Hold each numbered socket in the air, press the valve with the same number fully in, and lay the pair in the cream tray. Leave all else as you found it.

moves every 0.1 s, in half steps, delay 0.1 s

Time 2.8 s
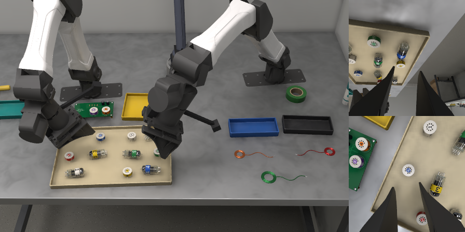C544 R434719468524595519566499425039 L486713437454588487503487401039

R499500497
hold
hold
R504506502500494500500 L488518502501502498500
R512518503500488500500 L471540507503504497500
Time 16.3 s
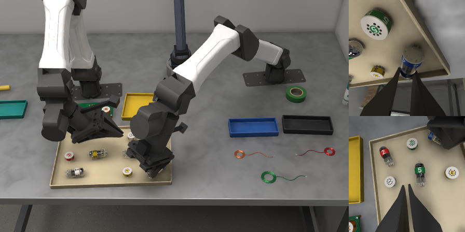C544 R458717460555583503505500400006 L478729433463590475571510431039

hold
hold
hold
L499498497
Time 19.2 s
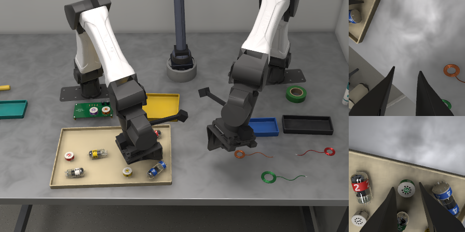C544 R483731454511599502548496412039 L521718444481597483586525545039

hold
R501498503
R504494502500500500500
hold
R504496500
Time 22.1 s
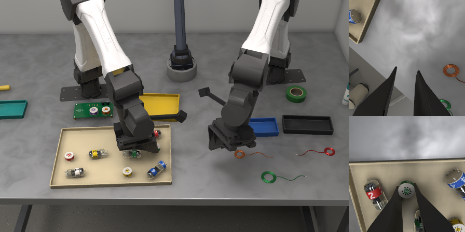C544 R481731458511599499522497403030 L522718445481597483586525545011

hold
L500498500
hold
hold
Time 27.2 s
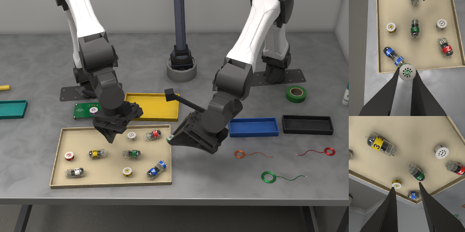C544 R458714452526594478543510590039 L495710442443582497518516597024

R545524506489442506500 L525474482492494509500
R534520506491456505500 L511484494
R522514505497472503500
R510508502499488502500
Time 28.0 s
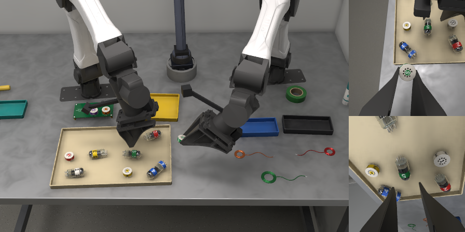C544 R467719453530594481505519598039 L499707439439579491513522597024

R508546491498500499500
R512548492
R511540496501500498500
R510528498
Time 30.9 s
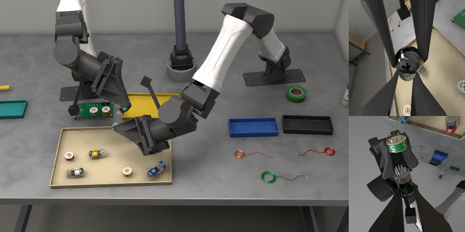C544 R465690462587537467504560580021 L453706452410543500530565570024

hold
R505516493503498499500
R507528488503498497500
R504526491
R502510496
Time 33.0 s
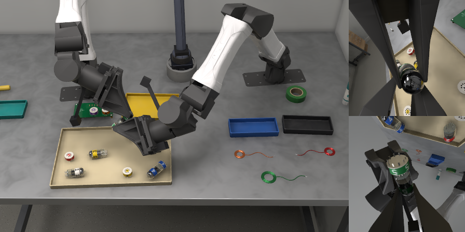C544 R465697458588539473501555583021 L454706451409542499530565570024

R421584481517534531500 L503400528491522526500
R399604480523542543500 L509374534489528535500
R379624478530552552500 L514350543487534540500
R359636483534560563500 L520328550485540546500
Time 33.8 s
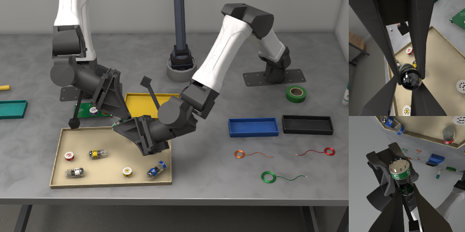C544 R463700457587540472502554584021 L454705451409542500530565570024

R344644487
R348642484534562573500 L522308555480544550500
R369624480529556565500 L519330547483538545500
R394602478523548553500 L513356540485532539500
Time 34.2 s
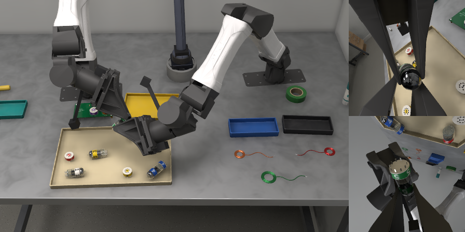C544 R463699458588539473502554584021 L454706451409542499530565570024

R417580480516538544500 L508382532488526532500
R438560482510530533500 L502412525492520525500
R461540485508520523500 L497440516493514517500
R481516489502510512500 L493470510495508511500
R502496496497500501500 L495498502498502504500
R518478503494492493500 L496522494500496496500
R520476504494490493500 L497526492500494496500
L499526493
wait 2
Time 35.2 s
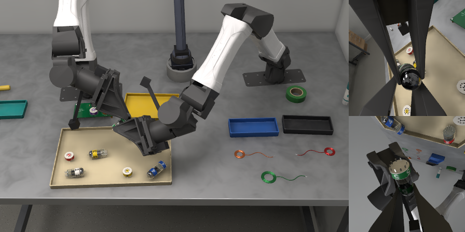C544 R464698458589537474501555583021 L454707452410543499530565570024

R507486499496498498500 L500512496501498498500
R500494496497502501500 L499500497500500500515
R500496496 L497498501500502500500
R502498496497500501500
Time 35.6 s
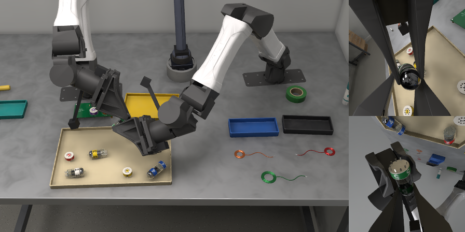C544 R464698457589538473502555583021 L454706451410543499530565570039

R503498499
R497498501502502501500 L502502496
R477500508512506507500 L519508480501498498500
R459506515525512517500 L540514467505494493500
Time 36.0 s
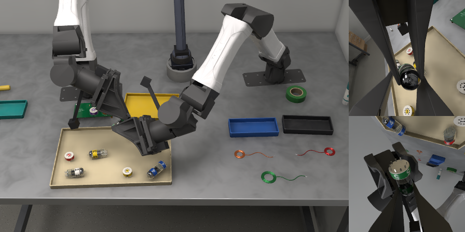C544 R463698458587540473502552585021 L455707451410543499530565570039

R454518515537522529500 L563522460512484481500
R461536514547528538500 L578526462522476470500
R462548512548536545500 L582520472527474462500
R464552513545540548500 L581514478528474460500
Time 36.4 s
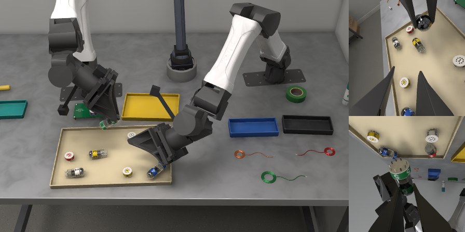C544 R454705461569568475509526596021 L469713443420560495531549582039

R463550515536544548500 L583510479528474460500
R462550512529546549500 L586508478526474459500
R464558508519544547500 L588508477527474457500
R471566507511538540500 L586506478529478458500
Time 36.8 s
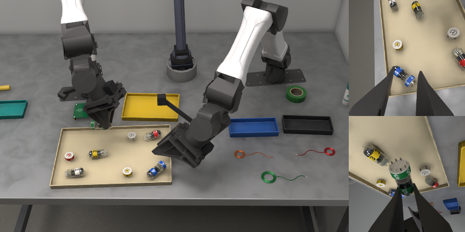C544 R447716464535591476532513594021 L486716440441581497526522594039

R480570506505524524500 L581504483527480462500
R491564505502510510500 L575508489526484465500
R497546501 L563510497521488472500
R500528500 L545508498515492480500
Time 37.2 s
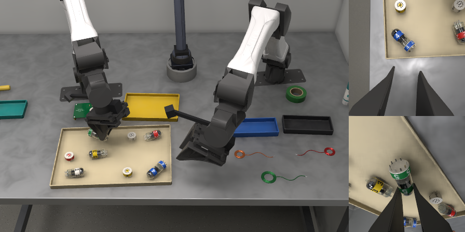C544 R444727465522594475541515590021 L500717438462592506518501598039

R502514501 L527506499509494489500
hold
R499504502
hold
R501504503502500501518
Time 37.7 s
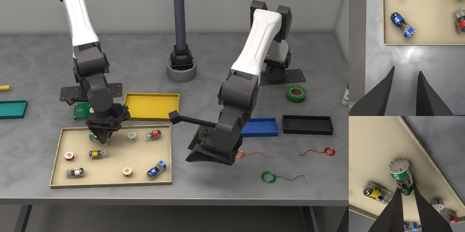C544 R444729465522594474541515590021 L503717438466593509516496599039

hold
hold
hold
R500496500
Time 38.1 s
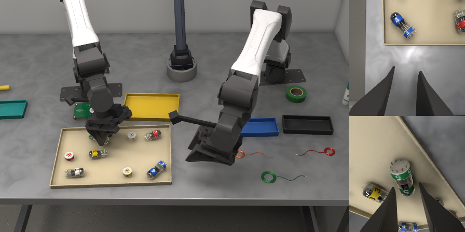C544 R445729465522594475541515590039 L503717438466593509516496599039

R498470499
R493444497503500503500
R476446481513508516500
R456468466525516533500
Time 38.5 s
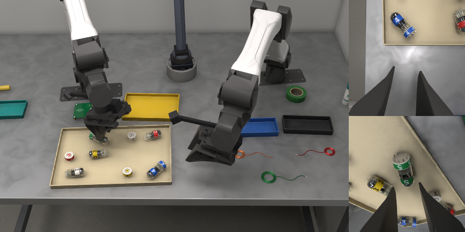C544 R442721464518596478542513590039 L503717438466593509516496599039

R440492457536518544500
R434502456537518545500
R436506457536516542500 L502502496
R443506460533512538500
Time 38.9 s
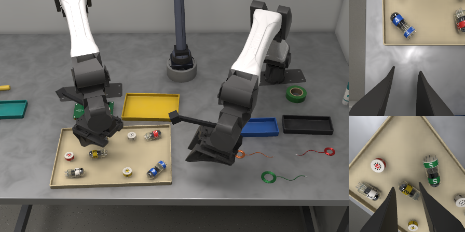C544 R431721455487599501549506587039 L503717438466593509516496599039

R453508467529508530500
R465506474519506521500
R480504487510504511500
hold
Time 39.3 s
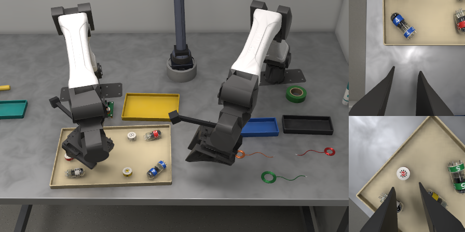C544 R424722449472595515552502585039 L503717438466593509516496599039

hold
hold
R493512501501500503500
R485522504503500503500
R482534507
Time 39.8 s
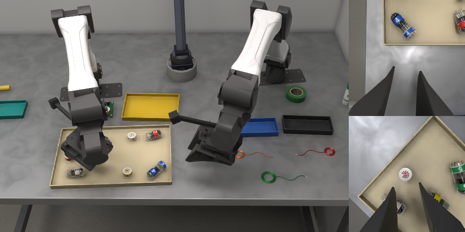C544 R423723449472595515552502585039 L503717438466593509516496599039

R483540510503500503500
R487536510
R491526507
R494514504
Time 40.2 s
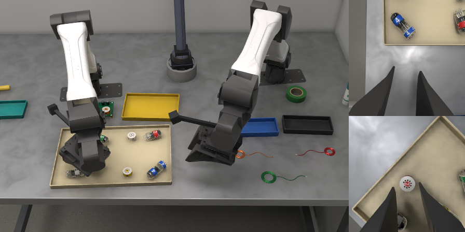C544 R420730451470594516552502585039 L503717438466593509516496599039

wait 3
R499500502500500500500
hold
R500500500498500499500
R500498500
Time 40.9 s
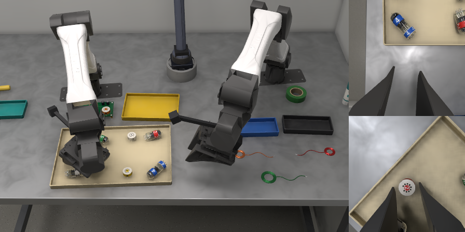C544 R420731451470594516552502586039 L503717438466593509516496599039

hold
hold
R500498500500500500461
hold
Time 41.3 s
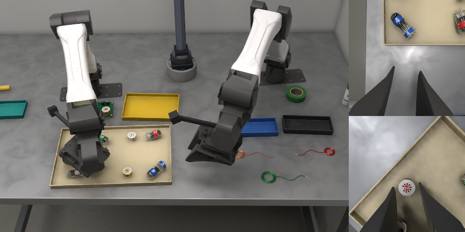C544 R420731451471594516552502585026 L503717438466593509516496599039

hold
hold
R501494498
R500466500
R504440502496508498500
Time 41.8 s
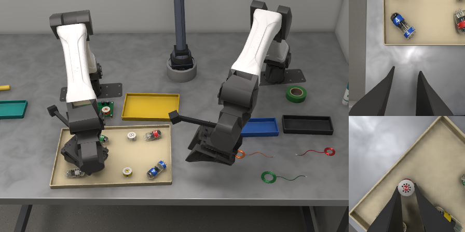C544 R420729452470594516552501585024 L503717438466593509516496599039

R534442506485536495500
R564464513477566492500
R583482514476584490500
R592490509480588487500
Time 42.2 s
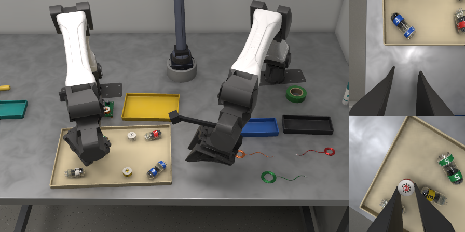C544 R430721454481597514580507560024 L503717438466593509516496599039

R596492505482590486500
R595492506487592486500
R596494509491592485500
R595496513496590485500
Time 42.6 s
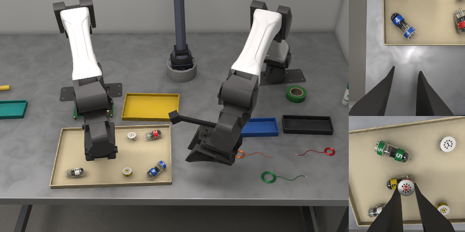C544 R449720455499599512600501500024 L503717438466593509516496599039

R593498512502590486500
R592500509507590483500
R593500506512590483500
R592500505516588483500
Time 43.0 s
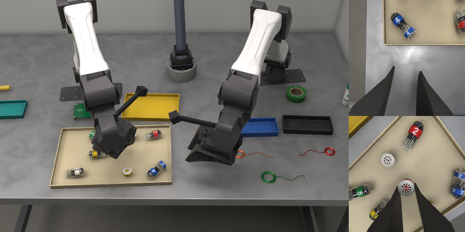C544 R468720457516598511581493442024 L503717438466593509516496599039

R578516506517578486500
R560534507518562488500
R534546508512536492500
R514544504
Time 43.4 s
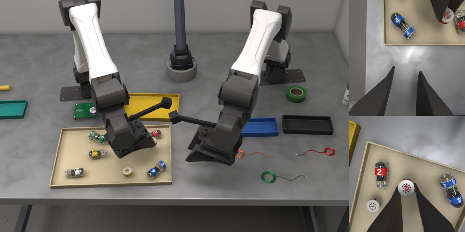C544 R480726458529595512549496413024 L503717438466593509516496599039

R503534503
R502524505502500501500
R501514507
hold
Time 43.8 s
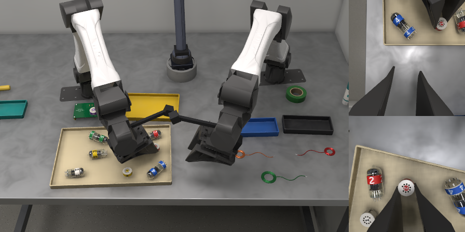C544 R480731458529595511548496412024 L503717438466593509516496599039

hold
R497502501 L501502498500498500461
R498498499500500500515
R500496500500500500500 L503504497500500500513
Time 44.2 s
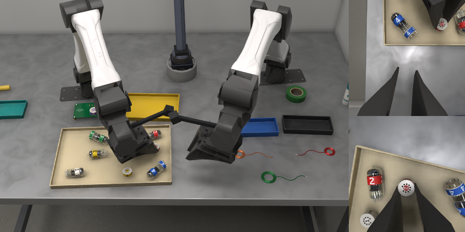C544 R480730458529595512548496412035 L503717438465593509516497599004

R501498498
hold
hold
hold
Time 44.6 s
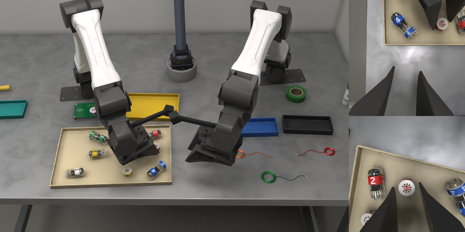C544 R480730459529595512548496412039 L503717438466593509516497599039

R502492496
R500466496498500499500
R499438497496492498500
R496432514485462495500
R490446528473434493500
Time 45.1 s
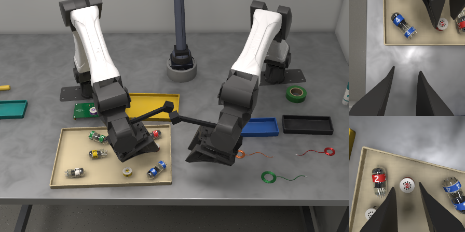C544 R480723459529595512552495415039 L503717438466593509516497599039

R487466540468416493500
R485476539466410494500
R484482537466408494500
R483484534466408494500
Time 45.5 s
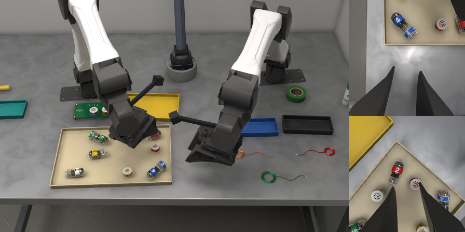C544 R477717466529595508588477459039 L503717438466593509516497599039

R485488530465408496500
R486488527467410496500
R487488525467410496500
R487488525467408496500 L499502502
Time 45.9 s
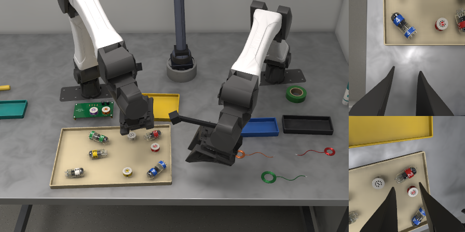C544 R475714471529596503593471524039 L503717438466593509516497599039

R487488525466408498500 L488506512502502501500
R489490521466408498500 L476510525502506501500
R489488519466410498500 L460510537502512501500
R489488519466410498500 L450508544501516503500
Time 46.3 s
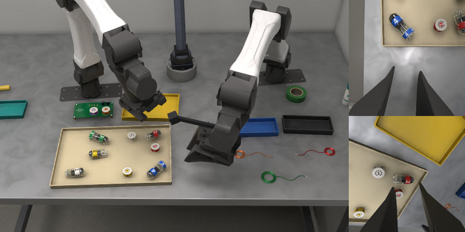C544 R472712476530595500558482579039 L500719441466593511519496598039

R490486518463410499500 L448508545500516504500
R490488518463410499500 L450512546501516503500
R494488515467416501500 L454514546501514503500
R494492513471426501500 L461510540501512503500
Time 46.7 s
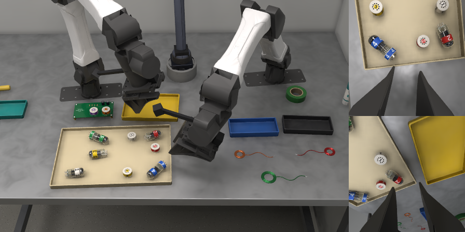C544 R471709479532595496501504600039 L490720449465593514530497595039

R498494510476442500500 L471510531502510501500
R499496508483460499500 L477506523502506501500
R500498504491478500500 L486504513502504501500
hold
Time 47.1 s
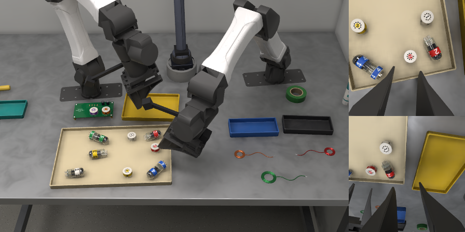C544 R470708481534594494467518593039 L485721455465592516535497594039

hold
hold
L493518506
L489532510504502502500
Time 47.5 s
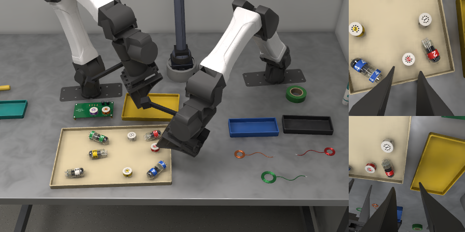C544 R470708481534594494465518592039 L484722455465592517536497593039

L485544515
L482548516504500500500
L484542513
L488532508
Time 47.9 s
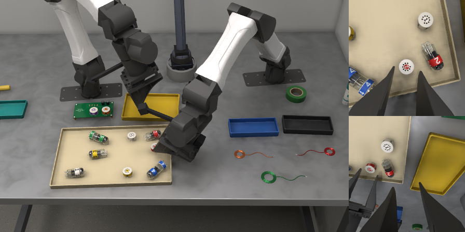C544 R470708481534594494465518592039 L481730457465592519536495593039

L494518504
L497510503
hold
hold
L498506504503500499461
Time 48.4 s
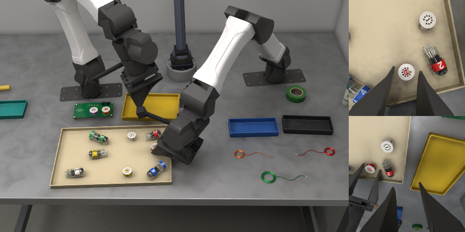C544 R470708481534594494465518592039 L481731457465592518536495593039

hold
hold
hold
R504506495 L497492501
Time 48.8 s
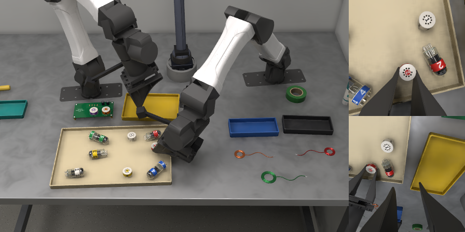C544 R470708481534594494465518592039 L481731458465592519536495593024

R515516485 L497466501
R526526474 L497438492499498508500
R532536466 L499420471495494522500
R533536464 L500408450489490535500
